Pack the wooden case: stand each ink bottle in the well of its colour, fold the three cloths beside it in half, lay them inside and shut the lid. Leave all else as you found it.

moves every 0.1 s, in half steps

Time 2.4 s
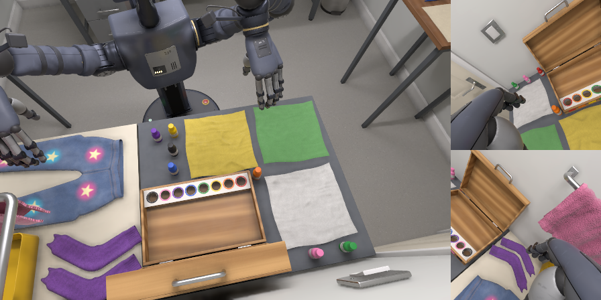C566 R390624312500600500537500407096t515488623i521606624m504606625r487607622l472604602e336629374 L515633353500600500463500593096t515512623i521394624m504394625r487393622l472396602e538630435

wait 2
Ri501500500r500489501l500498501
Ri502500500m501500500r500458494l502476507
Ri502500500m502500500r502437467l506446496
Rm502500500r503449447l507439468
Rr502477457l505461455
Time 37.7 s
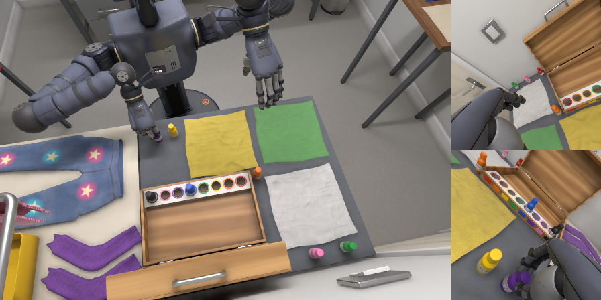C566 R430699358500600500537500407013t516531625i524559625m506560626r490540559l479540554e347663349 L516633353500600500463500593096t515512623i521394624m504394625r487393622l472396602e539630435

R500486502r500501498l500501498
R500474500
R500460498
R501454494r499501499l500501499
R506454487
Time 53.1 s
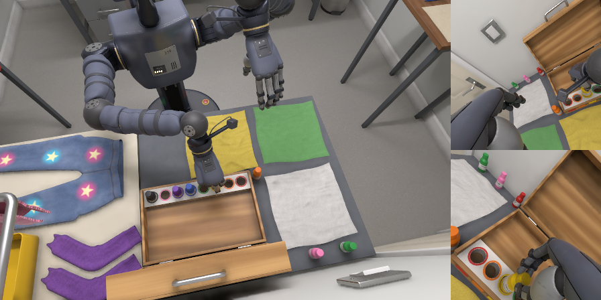C566 R488691309498600502537503407012t516530624i523557625m506559625r490543556l478542551e402658349 L516633353500600500463500593096t515512623i521394624m504394625r487393622l472396602e539630435

R500510500e496498500
R500512500
R500512500
R498516500
R498514500
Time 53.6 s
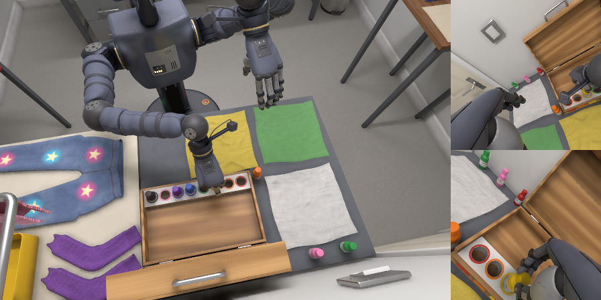C566 R488695309498600502536503407012t516530624i523557625m506559625r490543556l478542551e402659349 L516633353500600500463500593096t515512623i521394624m504394625r487393622l472396602e539629435

R500512500
R500510500i499495499
R500508502
R500504500
R500502500
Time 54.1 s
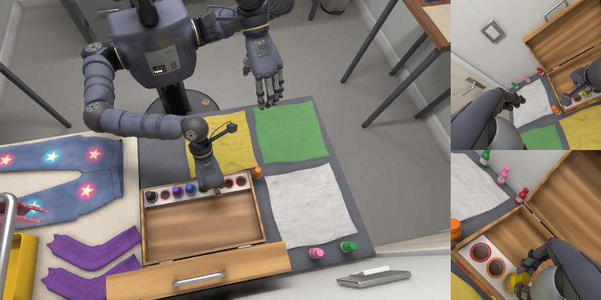C566 R488697309498600502537503407012t516531624i523557626m506559625r490543556l478542551e401661348 L515633353500600500463500593096t515512623i521394624m504394625r487393622l472396602e539629435

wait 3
Rt500507498i500497499m500496498
Rt500501500i500500501m500499500
Rt500499500i500502500m500502500
Rt500498500i500503500m500503500
Rt500497500i500505500m500504500
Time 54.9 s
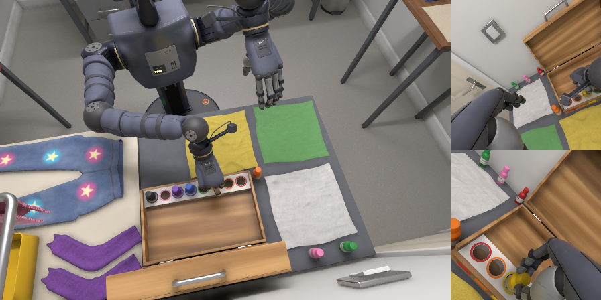C566 R488697309498600502537503407016t516528624i524559626m506561625r490543556l478542551e401661348 L516633353500600500463500593096t515512623i521394624m504394625r487393622l472396602e539629435

Rt500492500i500512500m500509500r500499502l500499501
Rt500490500i500513500m500511500r500497503l500500503
Rt500494500i500510499r500498506l500499503
Rt500499500r500499504l501498506
hold
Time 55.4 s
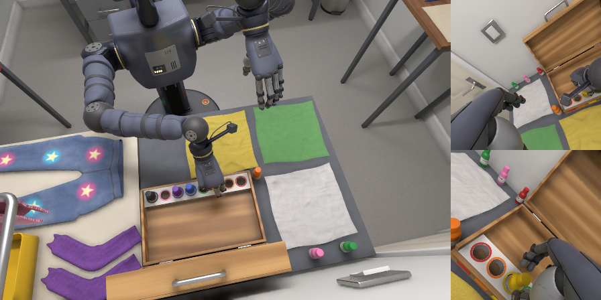C566 R488697309498600502537503407038t516520625i524573625m506573625r490540561l478540555e401661348 L516633353500600500463500593096t515512623i521394624m504394625r487393622l472396602e539629435

Rr500500502l500500503
Rr500500502l500500502
Rt499500500r500500502
Rr500500502
Rr500500502
Rr500500502
Li501500500r500508501l500501501
Li502500500m501500500r500538496l502520507
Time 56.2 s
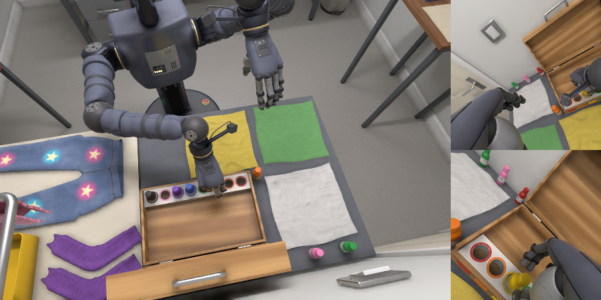C566 R488697309498600502537503407038t515520625i524573625m506573625r490540566l478539559e401661348 L516633353500600500463500593096t515512623i521394624m504394625r488395622l472396602e539629435

Li502500500m502500500r502563471l505552498
Lr502553450l507562471
Lr502526452l505541452
Lr501505473l502514462
Ll500500483
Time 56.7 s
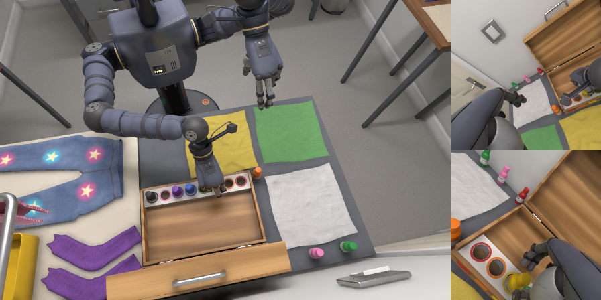C566 R488697309498600502537503407038t515520625i524573625m506573625r490540566l478539559e401661348 L516633353500600500463500593096t515512623i523394624m506394625r489460572l479462570e539629435

hold
R500494500 L500500500t500492501i501511501m500508500r500499498l501499497
R500484500 L500504498t500488501i501515501m500512500r500499499
R498468502 L500508496t500488501i500513500m500512500
R494456503 L501510492t500488500i500511500m500512500
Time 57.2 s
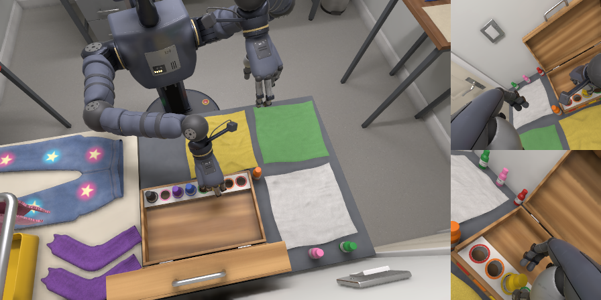C566 R488694309498600502536503407038t515520625i524573625m506573625r490540566l478539559e402659349 L516634353500600500463500593079t515501624i524409625m506405625r490460566l479461559e539630435

R483452506 L501512490t500487500i500512500m500512500
R471458509 L501516488500502500500t500487500i500512500m500512500
R458468513 L502520486t500489500i500505500m500512500
R445478520e441482491 L504522484t500496500i500504500m500505500
R439482523 L504526480500502500500t500497500m500504500
